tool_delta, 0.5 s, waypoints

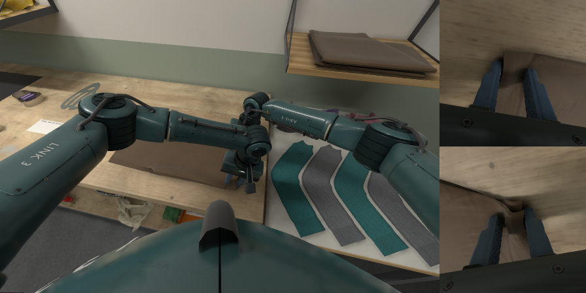R 66 513 440, -20 98 4, 96 20 -18, 27. L 44 512 298, -20 98 5, -96 -21 21, 27. Base. Head 0 49. Camera 1183, 0 75 66, 100 0 0

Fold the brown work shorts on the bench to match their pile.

R500500503503500500486 L500502504497501499486 B500500500 E501500
